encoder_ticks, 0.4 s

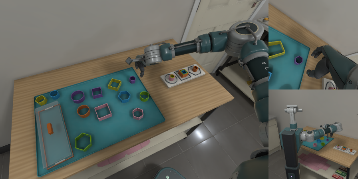R joints 101 55 -119 96 55 -64 89, 614 -316 913, 0 0 -100, 82 -57 0, 54, tips 15 12 124, 24 81 125, 7 81 125, -10 40 66, -21 39 60. Torso joints 683. Base. Camera 289 151 1493, 36 -47 -80, -77 -64 3
3201,2677,699,3136,2670,1316,3058,54,15,12,124,24,81,125,7,81,125,-10,40,66,-21,39,60,683,0,0,2048

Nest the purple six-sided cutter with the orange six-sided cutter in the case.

3152,2593,716,3067,2663,1314,3103,54,15,12,124,23,81,125,7,81,125,-10,40,65,-21,39,60,683,0,0,2048
